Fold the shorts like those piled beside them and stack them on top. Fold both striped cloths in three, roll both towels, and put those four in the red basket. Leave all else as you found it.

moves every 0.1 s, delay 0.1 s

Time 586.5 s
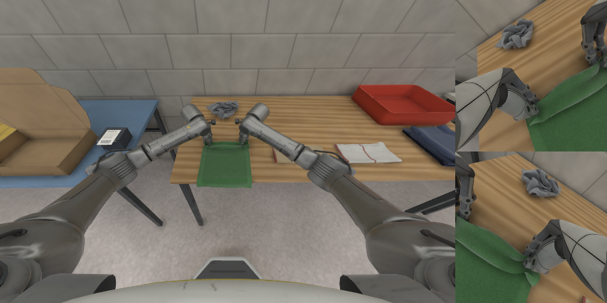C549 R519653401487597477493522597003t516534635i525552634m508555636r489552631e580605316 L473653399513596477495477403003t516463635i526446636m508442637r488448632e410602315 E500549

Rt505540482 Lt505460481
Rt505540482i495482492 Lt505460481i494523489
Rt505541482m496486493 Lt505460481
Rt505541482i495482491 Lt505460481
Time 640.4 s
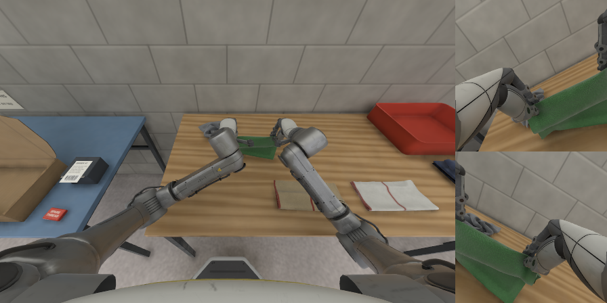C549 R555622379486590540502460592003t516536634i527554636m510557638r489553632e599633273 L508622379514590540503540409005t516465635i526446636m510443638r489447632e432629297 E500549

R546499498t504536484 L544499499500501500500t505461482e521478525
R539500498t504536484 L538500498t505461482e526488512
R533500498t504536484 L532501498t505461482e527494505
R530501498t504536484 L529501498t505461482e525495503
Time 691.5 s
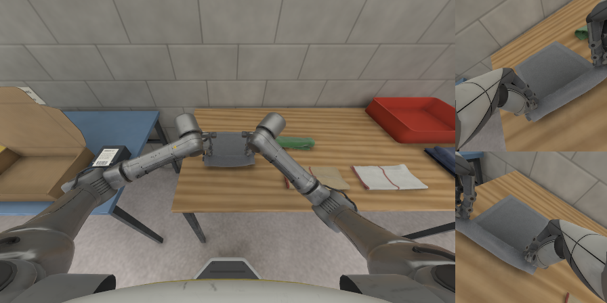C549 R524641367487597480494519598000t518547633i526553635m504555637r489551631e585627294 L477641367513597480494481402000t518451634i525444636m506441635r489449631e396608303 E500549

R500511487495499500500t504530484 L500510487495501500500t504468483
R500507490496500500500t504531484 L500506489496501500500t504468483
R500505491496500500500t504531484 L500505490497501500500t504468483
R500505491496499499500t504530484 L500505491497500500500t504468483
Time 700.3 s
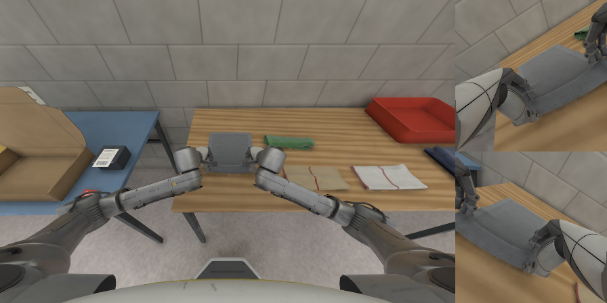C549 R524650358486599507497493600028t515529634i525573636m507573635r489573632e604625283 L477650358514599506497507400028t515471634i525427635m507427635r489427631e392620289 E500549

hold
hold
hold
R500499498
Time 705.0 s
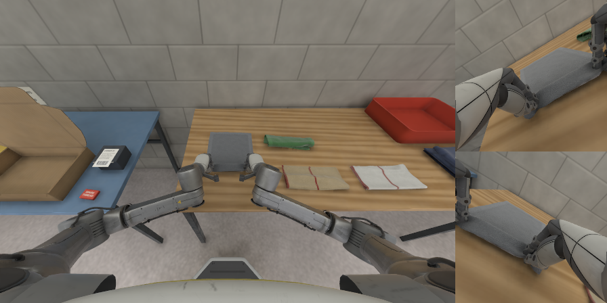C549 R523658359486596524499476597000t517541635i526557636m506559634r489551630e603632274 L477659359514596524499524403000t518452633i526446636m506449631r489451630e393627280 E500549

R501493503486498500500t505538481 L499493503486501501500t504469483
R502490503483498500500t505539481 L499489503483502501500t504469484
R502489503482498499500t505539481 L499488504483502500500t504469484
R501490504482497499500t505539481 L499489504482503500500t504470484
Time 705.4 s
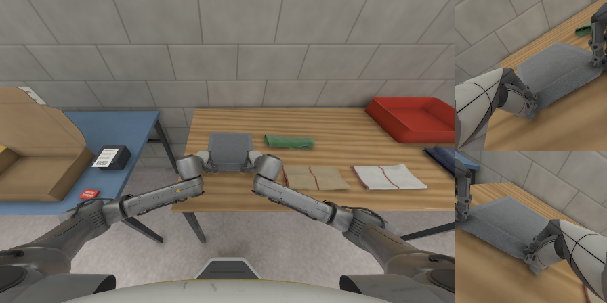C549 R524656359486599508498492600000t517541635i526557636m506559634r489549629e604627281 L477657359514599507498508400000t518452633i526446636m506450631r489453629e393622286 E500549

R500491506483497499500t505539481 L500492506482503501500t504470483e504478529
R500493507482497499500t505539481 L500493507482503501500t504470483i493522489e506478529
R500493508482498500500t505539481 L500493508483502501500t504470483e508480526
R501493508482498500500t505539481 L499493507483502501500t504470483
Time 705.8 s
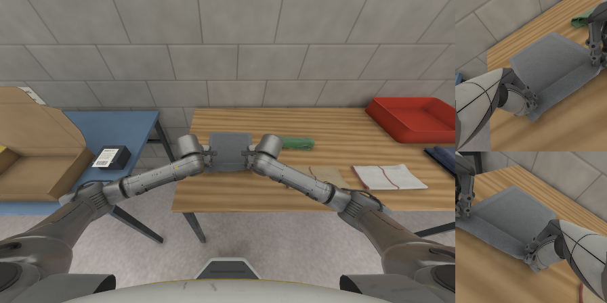C549 R524653360487598482494518598000t517541635i526556636m506558634r489549629e602620293 L477654361513597482494482402000t518451633i526445636m506450631r489453629e394614297 E500549

R501494507483497499500t505539481m500492496 L500494506483502501500t504470484
R500496506485497499500t505539481 L500496506484502501500t502478490i495514493m500500501r500495501
R500497506486498500500t505539481 L500497507486502501500t503470484i493519490m500502499r500497500
R500498507487499500500t505539481 L499498507487502500500t505478488i495514493m500501500r500496501
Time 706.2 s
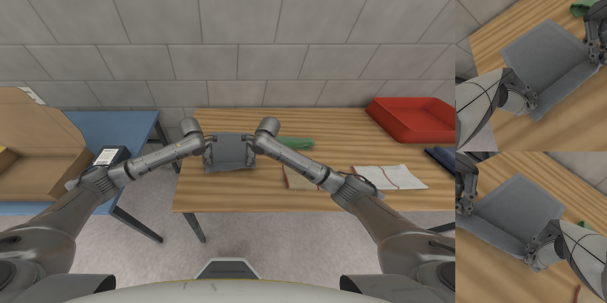C549 R524651363489590458491541591000t517542635i526557636m507558634r489549629e598613302 L477652363511590458491459409000t518451633i527446636m506449632r489452629e398607306 E500549

R500498507487498499500t505539480 L500498506487502500500t503487493i495509496m500499501r500498501
R500499506487498499500t505539480 L500499506486502501500t501495497i496505498m500497502r500497501
R500498506486498499500t505539481 L500499507486502501500t499506501i496500500m500495503r500497501
R500498507486498500500t505539481 L501499507487502501500
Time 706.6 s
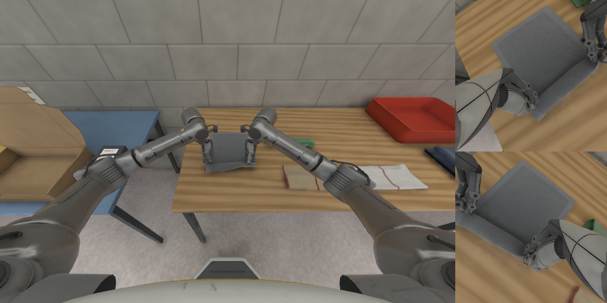C549 R524651365491580441489558581000t517541635i526556636m507558634r489549629e592608309 L476651365509580441489442419000t519448632i528444636m506448633r489448630e404603312 E500549

R500498506489498500500t505539481 L500498505489502501500
R500499502494499500500t505539481 L500498502494501500500i499502500
Rt505539481 Lt500501500
Rt505539481
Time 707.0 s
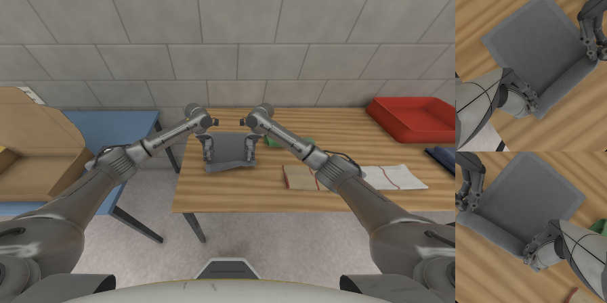C549 R524650366492570429488570570000t517541636i526556636m507558634r489549629e586604314 L476650366507570429487430430000t518453632i527444636m506444635r489446631e410599316 E500549

Rt505539481
Rt505539481
R500500499502500500500t505539481 L501500498503500500500t500501500i500500499m500499500r500499500
R500500497507501500500t505539481 L504498495509499500500t499507500i501493501m501493500r500492501
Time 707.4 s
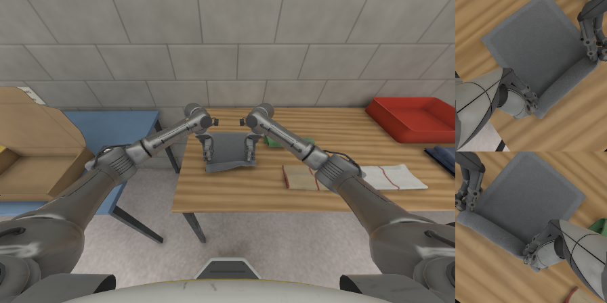C549 R524650367492570429488570570000t517541636i526556636m507558634r489549629e586605314 L476650367507570429487430430000t518454633i526444636m506444635r489446631e410599317 E500549

R500500494512502500500t505539481 L504497491515498500500t497516501i501484501m501487500r500485501
R501501492514502500500t505539481 L503496489517497499500t497519501i501479501m500487500r500482501
R500501492513502500500t505539481 L501497488517497499500t498514500m500489500r500488500
R500502493513502501500t505539481e514508487 L500497490517498499500t499506500i499493499
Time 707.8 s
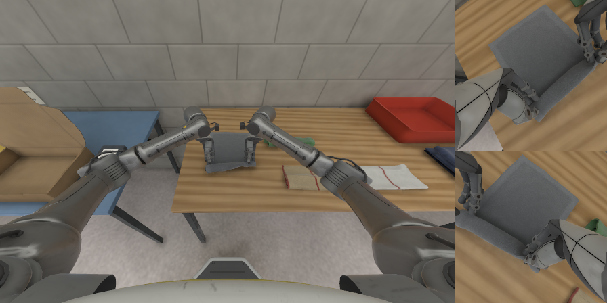C549 R524651366491579440489559580000t517541635i526556636m507558634r489549629e591608310 L478650365509582443489444418020t516468634i527432637m507432635r489432632e404603312 E500549

R500502494513502501500t505539481 L499498490517498499500t500501500
R500502493513502501500t505539481 L500499490516498499500i499500499
R500501493513502500500t505539481 L500500489516497499500
R500502492513502500500t505539481 L500500489517497499500t500499500
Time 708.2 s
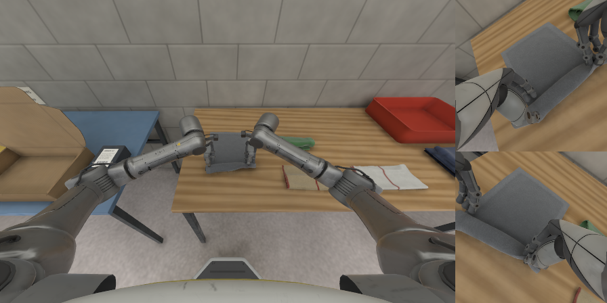C549 R524652364489589456491543590000t517541635i526556636m507558634r489549629e597612303 L478649362512593465492465407032t515474633i526425636m507426635r489426632e397608304 E500549

R500502493513502501500t505539481 L500501489517498499500i499501499e490513481
R500502493513502501500t505539481 L500502489517498500500t500499501e491513481
R500503493514501500500t505539481 L500502490517498500500
R499503493514501500500t505539481 L500503490517498499500
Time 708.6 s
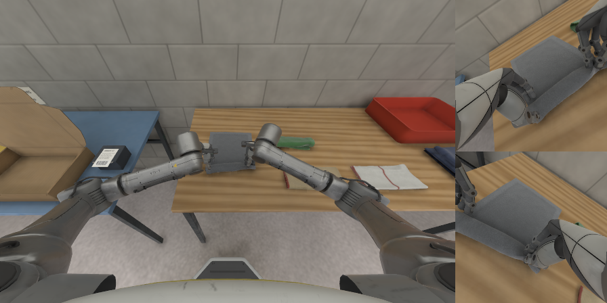C549 R524653362487596474494526596000t517542635i526557636m507558634r489549629e601616297 L478650359513598489495489401031t515473634i525426635m507426635r489426632e393613296 E500549

R499502493513502501500t505539481 L499503490517498499500
R500503493513502501500t505539481 L500504489517497499500
R500503493513502500500t505539481 L500504491514498499500
R500503493513502500500t505539481 L501503495508499500500
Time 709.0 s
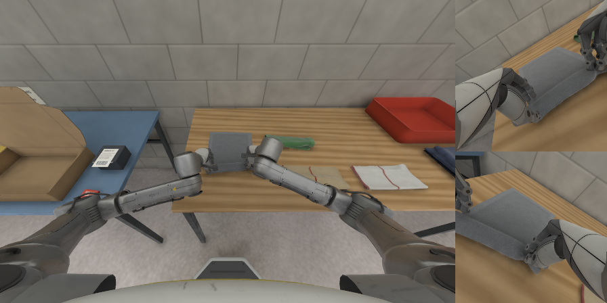C549 R524654361486599493496507600000t517542635i527557637m507558634r489549629e603622289 L478651357515598514498514401031t515473634i525426635m507426635r489426632e391621286 E500549

R499503494512502501500t505539481
R500502496t505538481
R500501498502500500500t505538481
Rt505538481
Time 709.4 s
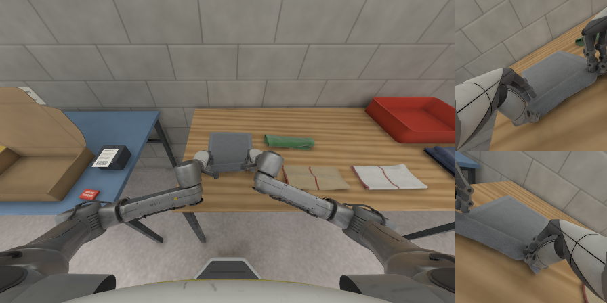C549 R524656360486599508498491600000t517542635i527557637m507558634r489549629e604626282 L478652356514597521499521402031t515473634i525426635m507426635r489426632e391623283 E500549

Rt505538481
Rt505538481
Rt505538481
Rt505538481
R500500500t505538481
Rt505538481
Rt505538481
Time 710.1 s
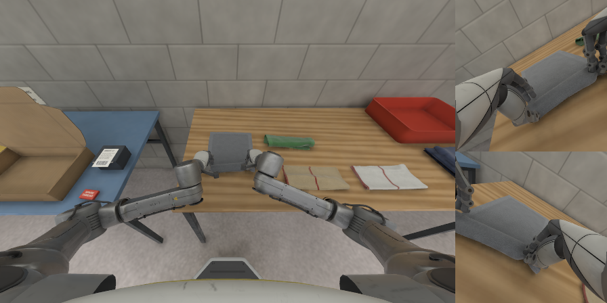C549 R524656360486599508498491600000t517542635i527557637m507558634r489549629e604626282 L478652356514597520499521402031t515473634i525426635m507426635r489426632e391623283 E500549

Rt505538481
Rt505538481
Rt505538481 L501503498
Rt505538481 L502509496499500500500
Rt505538481 L502512495498500500500
Rt505538481 L501512495498500500500e500501498
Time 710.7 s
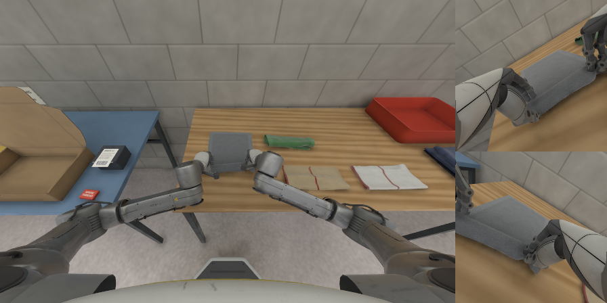C549 R524656360486599508498491600000t517542635i527557637m507558634r489549629e604626282 L478653355514597520499520402031t515473634i525426635m507426635r489426632e392624283 E500549

Rt505538481 L500509496
Rt505538481 L500506498
Rt505538481 L500504499
Rt505538481 L500503499
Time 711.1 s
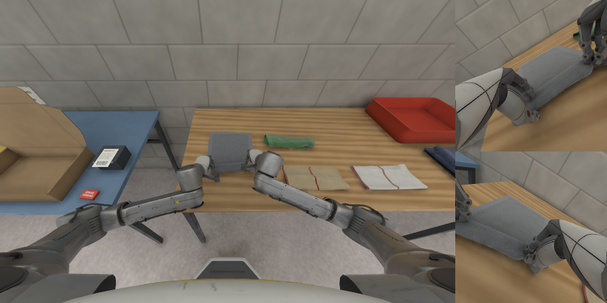C549 R524656360486599508498491600000t517542635i527557637m507558634r489549629e604626282 L479658354514597518499518402031t515473634i525426635m507426635r489426632e392625281 E500549

Rt505538481 L500502499
Rt505538481 Li500500501
Rt505538481
Rt505538481 L500501499m500500501r500499499
Rt505538481 Lt500498500i500501500r500502499
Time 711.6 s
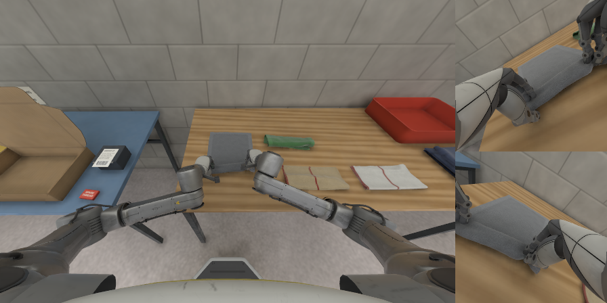C549 R524656360486599508498491600000t517542635i527557637m507558634r489549629e604626282 L479659354514597518499519402031t515473635i525427636m507426635r489426631e392625281 E500549

Rt505538481 L500501500501500500500t501494500i500505500m500504501r500505500
Rt505538481 L500501500503500500500i500506500m500505500r500504500
Rt505538481 L500502500505499500500t501495500i500506500m500506500r500504500
Rt505538481 L501502500505499499500t501495500i500507500m500506500r500505500
Rt505538481 L501502500505499499500t501495500i500507500m500506500
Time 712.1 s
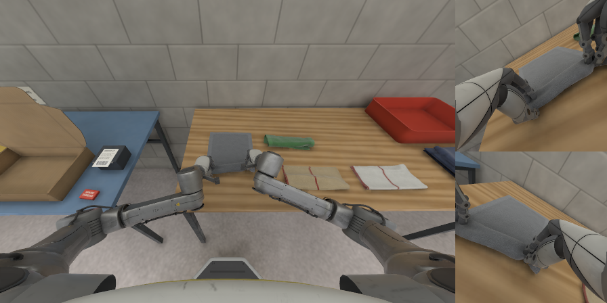C549 R524656360486599508498491600000t517542635i527557637m507558634r489549629e604626282 L478659355514596523499523403020t516467635i525432636m507430636r489430631e392626280 E500549

Rt505538481 L500501500505499500500t501495500i500507500m500506500r500505500
Rt505538481 L500501501506499500500t501495499i500508499m500506499r500505500
Rt505538481 L500502501506500500500t501494500i500508499m500506499r500505500
Rt505538481 L500502501505500500500i500508499m500506500r500505500
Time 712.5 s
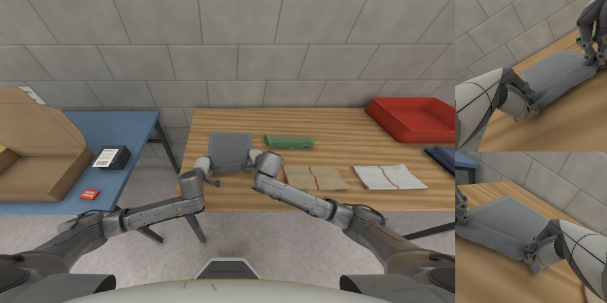C549 R524656360486599508498491600000t517542635i527557637m507558634r489549629e604626282 L479658356514594530501530405010t516463635i525439636m507436636r489435631e393628277 E500549

Rt505538481 L500501500505499500500t501494500i500507499m500506500r500506500
Rt505538481 L500501500504499499500i499507498m500506499r500506500
Rt505538481 Lt501497499m500507499r500506500
Rt505538481 L499502499500500500500t501490497m499504498r500507499
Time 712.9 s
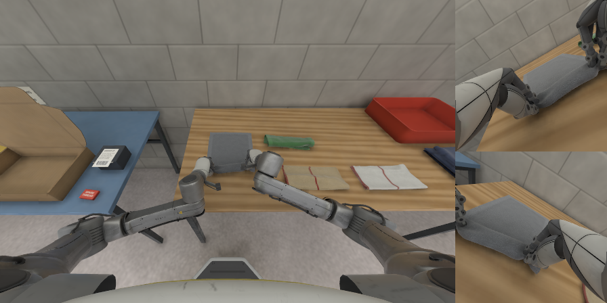C549 R524656360486599508498491600000t517542635i527557637m507558634r489549629e604626282 L479658357514592537502537407003t516462636i526444636m507440636r489441632e393629275 E500549

Rt505538481 Lt503477491i496512495m499507496
Rt505538481 L500502499t505464485i494519492m499510494
Rt505538481 Lt505460481i494522490m499511494
Rt505538481 Lt505461481
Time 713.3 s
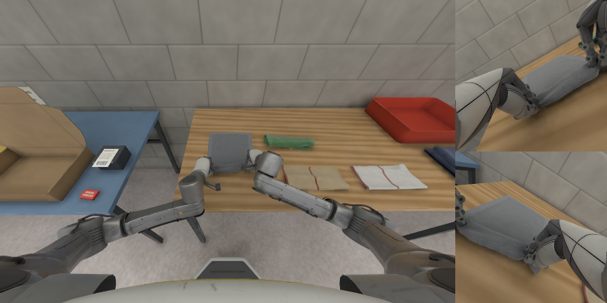C549 R524656360486599508498491600000t517542635i527557637m507558634r489549629e604626282 L479658357514592537501538407001t517461635i526445636m506442635r489446632e393629275 E500549

Rt505538481 Lt505461481m500511495
Rt505538481 Lt505461481
Rt505538481 Lt505461481
R500499499t505538481 L499500501495500500500t505461481i494522489e498494510
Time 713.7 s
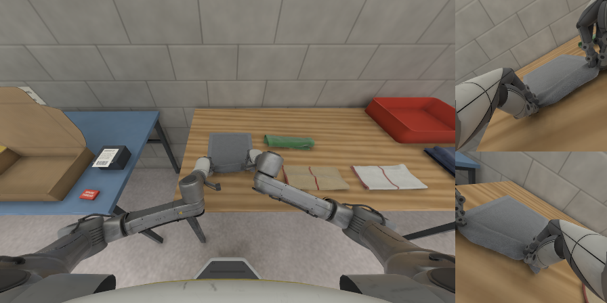C549 R524656360486599508498491600000t517542635i527557637m507558634r489549629e604626282 L479658357514592537501538407000t517460635i525445636m507443635r489447632e393629275 E500549

R500498500499500500500t505538481 L499497503489501500500t505461481
R501497500t505538481 L499495504485502501500t505461481m498510495
R500497500498500500500t505538481 L499494505484502501500t505462481
R500497500t505538481 L499493504484502501500t505462481
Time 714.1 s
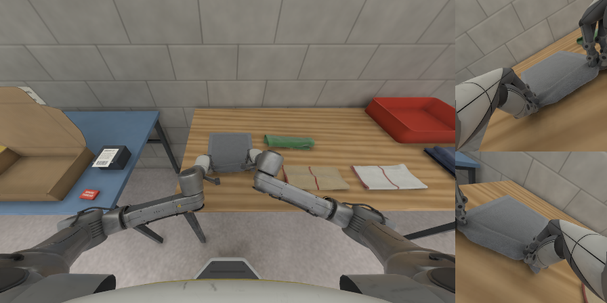C549 R524655360486599507498493600000t517542635i527557637m507558634r489549629e604626282 L479658357514596525500526403000t517459635i526444636m508443635r489448631e392626280 E500549

R500497500498499500500t505538481 L499492504485502500500t505462481
R501496502495499500500t505538481 L499492504485502500500t505462481
R501495504490499500500t505538481 L500493505486502501500t505462481e502481524
R500496506487498499500t505538481 L500494506486502501500t505462481
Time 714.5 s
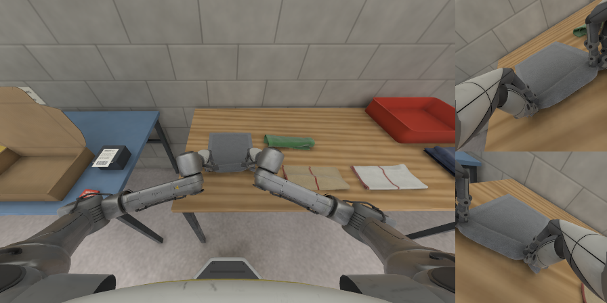C549 R524655360486599503497497600000t517542635i527557637m507558634r489549629e604625284 L478655358515599503497504400000t517459635i526444636m506443635r489448631e392620289 E500549

R500496506486498499500t505539481 L499495506486502501500t505462481
R500495505486498500500t505539481 L499495505486502501500t505461481
R500495505486498500500t505539481e495484523 L500494505487502501500t505461481
R500495505487498499500t505539481 L500494506486502500500t505461481
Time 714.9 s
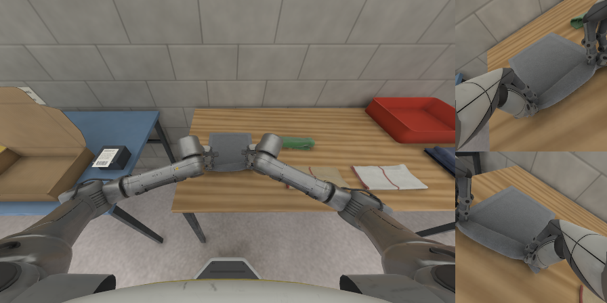C549 R524654362487598483495516599000t517542635i527557637m507558634r489549629e602619292 L478654360513598483494484401000t517459635i526444636m506444635r489448631e394613297 E500549

R501495506487498499500t505539481m499492497 L500495506486502500500t505461481
R500496506486498500500t505539480 L500496506486502501500t505461481
R500497506486498500500t505539480 L500497506486502501500t505461481
R500498506486498499500t505539480m499491496 L500498507486502501500t505461481
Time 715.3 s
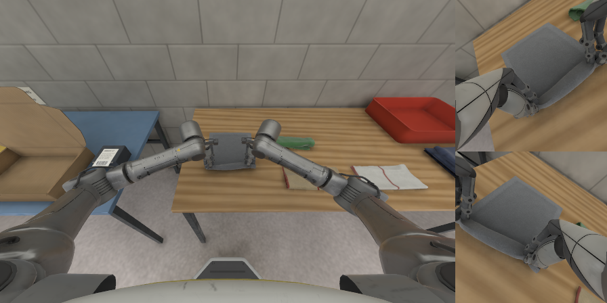C549 R524652363488592464492535593000t517542636i527557636m507558634r489549629e599613301 L478652362512592464492464407000t517459635i526444636m506444635r489448631e397607305 E500549

R500499506486498499500t505540480 L500498506486502501500t505461481
R500498507486498499500t505540480 L500499506486502501500t505461481
R500498507486498500500t505540480 L500499506486502500500t505461481
R500498507486498500500t505540480 L500499507486502500500t505461481
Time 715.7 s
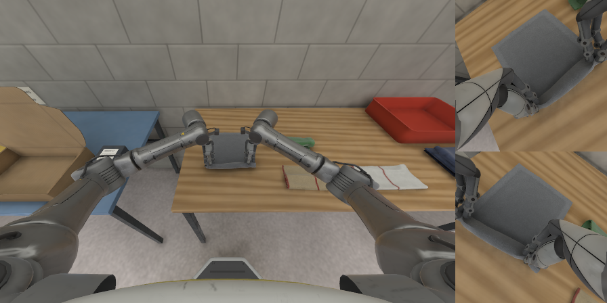C549 R524651365490583445490554584000t517541636i526556636m507558634r489549629e594608308 L478651364509583445489446417000t517459635i526444636m506444635r489448631e403603311 E500549

R500499505486498499500t505540480i492476489 L500499506487502501500t505461481
R501499503491498499500t505540480 L500498504491501501500t505461481
R500499501t505540480 Lt505461481
R500499499500500500500t505540480 Lt505461481
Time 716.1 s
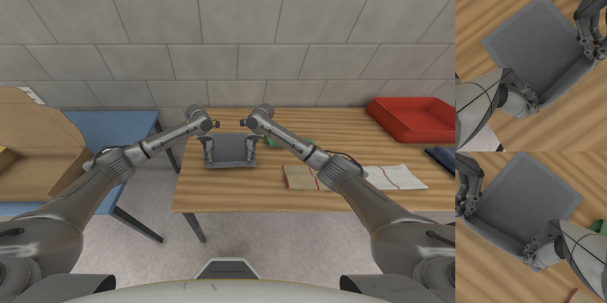C549 R524651367492572431488569572000t517541636i527555636m507558634r489549629e587604314 L478651365508572431488432428000t517459635i526444636m506444635r489448631e409599316 E500549

Rt505540480 Lt505461481
Rt505540480 Lt505461481
Rt505540480 Lt505461481
Rt505540480 Lt505461481
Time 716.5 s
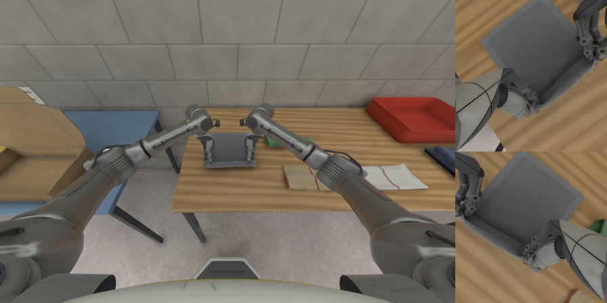C549 R524651368492571430488569572000t517541636i528555636m507558634r489549629e587604314 L478651366508571430488431428000t517459635i526444636m506444635r489448631e410599317 E500549

Rt505540480 L500500500t505461481
Rt505540480 Lt505461481
Rt505540480 Lt505461481
Rt505540480 Lt505461481
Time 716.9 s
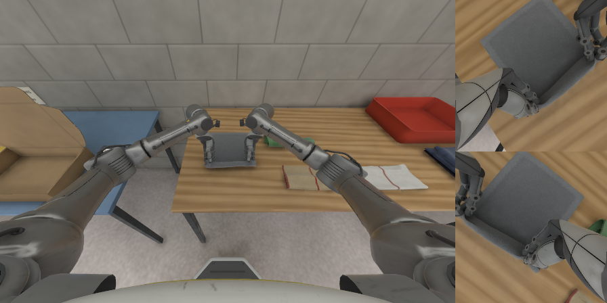C549 R524651368492571430488569572000t517541636i528555636m507558634r489549629e587604314 L478651366508571430488431428000t517459635i526444636m506444635r489448631e410599317 E500549

Rt505540480 Lt505461481
Rt505540480 Lt505461481
R500499500498500500500t505540480 L499500500499501500500t505461481
R501500503495499500500t505540480 L499501503495501500500t505461481
R501501506492499500500t505540480 L499501505492501500500t505461481
R501502507491499500500t505540480 L499501506490501500500t505461481
R501501507492499499500t505540480 L500502506491501500500t505461481
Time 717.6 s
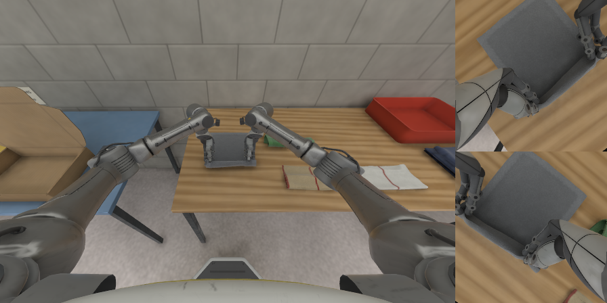C549 R525651369493567426488573567000t517541636i528555636m507558634r489549629e584602317 L477651367507567426487427433000t517459635i526444636m506444635r489448631e413598319 E500549

R501501506494499499500t505541480 L500501506494501501500t505461481
R500501506497499500500t505541480 L500501505497501501500t505461481
R501501506498499500500t505541480 L499501505t505461481
R500501507498499500500t506541480m499491496 L499501505499501500500t505461481
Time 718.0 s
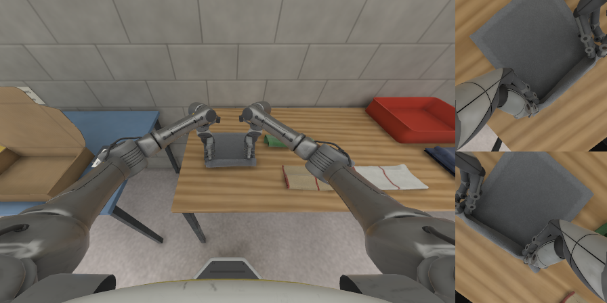C549 R525652372494559420487579560000t517541636i528555636m507558634r489549629e577599320 L477652370506559420487421441000t517459635i526444636m506444635r489448631e420595322 E500549

R500502507498500500500t506541480 L499502506498500500500t505461481
R500501506499500500500t506541480 L500501505498500500500t505461481
R500500503t506541480 Lt505461481
Rt506541480 L500499499t505461481
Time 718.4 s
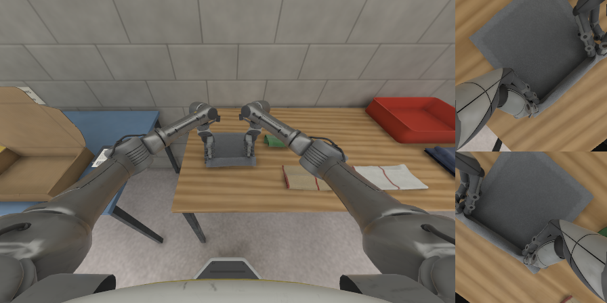C549 R525653375494557418487581557000t517541636i528555636m507558634r489549629e573596323 L477653372506557418487419443000t517459635i526444636m506444635r489448631e424594323 E500549

Rt506541480 Lt505461481
Rt506541480 Lt505461481
Rt506541480 Lt505461481
Rt506541480 Lt505461481
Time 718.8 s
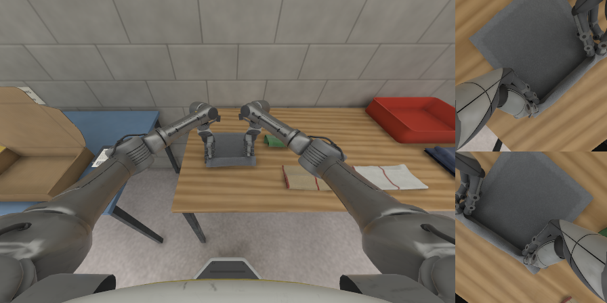C549 R525653375495557418487581557000t517541636i528555636m507558634r489549629e572596323 L477653373505557418487419443000t517459635i526444636m506444635r489448631e424594323 E500549

R500500500t506541480 L500500501t505461481
R500501502t506541480 L500500503t505461481
R500501504t506541480 L500501504501500500500t505461481
R500501504501500500500t506541480 L500501504t505461481
R500501504t506541480 L500501504t505461481
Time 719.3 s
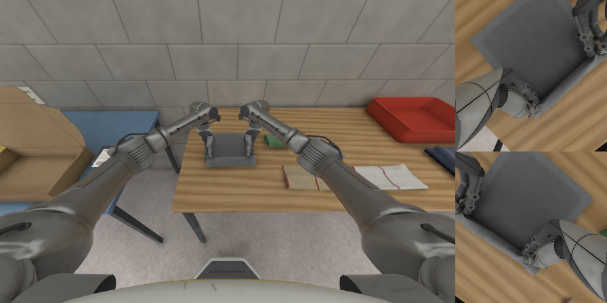C549 R525653377494557418487581557000t517541636i528555636m507558634r489549629e570595324 L477654374505557418487419443000t517459635i526444636m506444635r489448631e426593324 E500549

R501501503502500500500t506541480 L500501505501500500500t505461481
R501501504504500500500t506541480 L500501505503500500500t505461481
R501502505506501500500t506541480 L500501506506499500500t505461481
R500502505507501500500t506541480 L499502506507499500500t505461481
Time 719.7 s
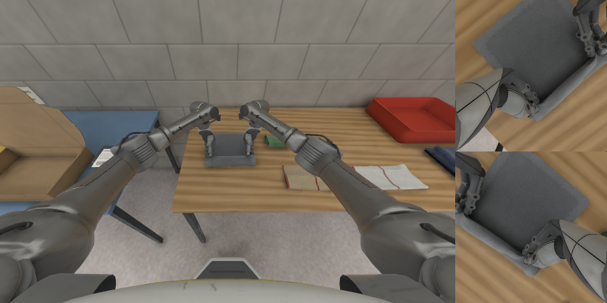C549 R525654379494559420487579560000t517541636i528555636m507558635r489549629e569594324 L477655377506559419486420441000t517459635i526444636m506444635r489448631e428592325 E500549

R500502504507501500500t506541480 L499502505507499500500t505461481
R500501503t506541480 L500501503505500500500t505461481
R500499501502500500500t506541480 Lt505462481
Rt506541480 L500499499501500500500t505462481
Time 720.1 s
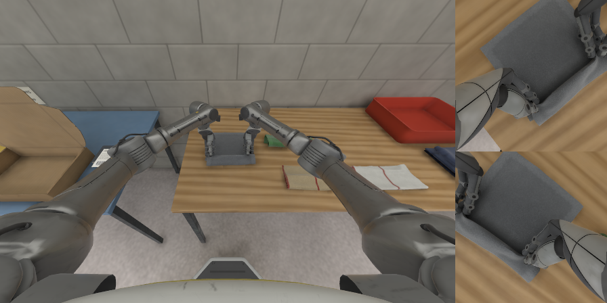C549 R525656382493566425488574566000t517541636i528555636m507558635r489549629e571596323 L477656380506566425487426434000t517459635i526444636m506444635r489448631e426593324 E500549

Rt506541480 Lt505462481
Rt506541480 Lt505462481
Rt506541480 Lt505462481
Rt506541480 Lt505462481
Rt506541480 Lt505462481
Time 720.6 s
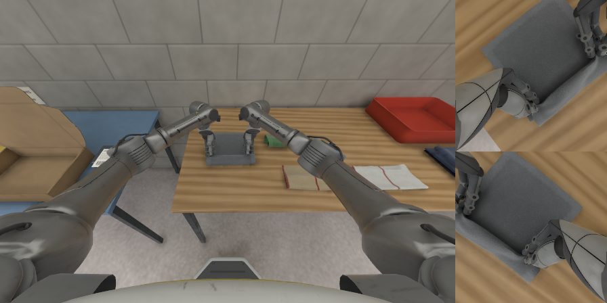C549 R525656382494566425488574566000t517541636i528555636m507558635r489549629e571596323 L477656380506566425487426433000t517459635i526444636m506444635r489448631e425593324 E500549

Rt506541480 L500499498t505462481
Rt506541480 Lt505462481
Rt506541480 Lt505462481
Rt506541480 L499499498t505462481
Rt506541480 Lt505462481
R500499498t505539481i492479490m499492496r500501500 L500498498t505464482i494521490m499508495r500499500
R499498497501501500500t502523490i496494498m499499498r500508502 L501497498501500500500t502478491i497510496m500501498r500493501
R499497497502501500500t499500497i498507499m499509500r500518502 L502496497502500500500t499500497i499491500m500490500r500486501
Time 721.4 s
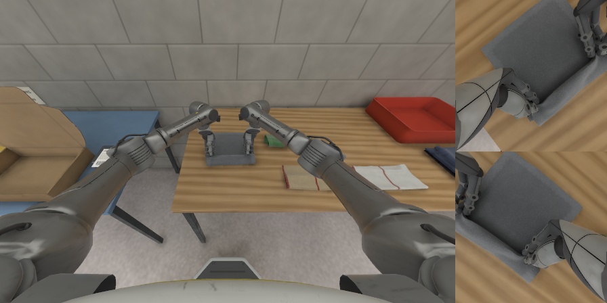C549 R525656382494566425488574566000t517541636i527555636m507558635r489549629e571596323 L477656380506566425487426433000t517459635i526444636m506444635r489448631e425594323 E500549

R500496497502500500500t498489499i500514500m500513501r500521502 L501496497502499500500t498511499i500486499m501486500r500481501
R500496496502500501500t498486499i499516499m500512501 L500496497502499499500t498513500i499487499m500486501r500487500
R500496496502500501500t498487500i499512499 L500496497502500499500t498512501i499489499r500493499
R500496497502500500500t499495500i499504499 L500496497502500500500t499504500i499496500m500494501e497497501
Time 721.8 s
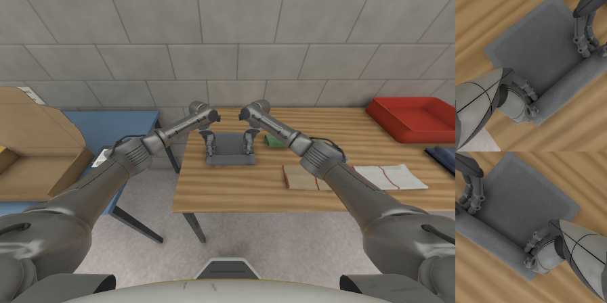C549 R525655381493568427488572569019t516534634i526568636m506570635r489570631e574597322 L478655379507568427488428431019t516467634i525432635m506431634r489430632e423594323 E500549

R500496498t500500501 L500497497i500499500
R500497499502501500500i500499500m500500501 L500497499502500500500
R500497501504501500500t500501500m500499500 L500497501504500500500
R500497503506501500500 L500497504506499500500
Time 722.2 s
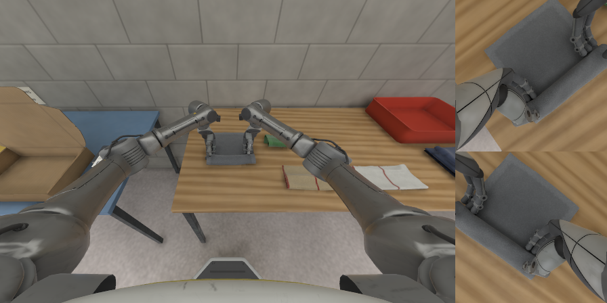C549 R525654381492570429488570571027t515529635i525572635m506573635r489572632e576598321 L478654379507570429488430430028t515471634i525428635m506426635r489428631e420594322 E500549

R500498505506501500500 L500498505506499499500m500502500
R500497504508501501500 L499497504507499499500
R500492501512501501500e516503494 L499492501512498500500
R500487497515502501500 L499487497515497500500m500501500
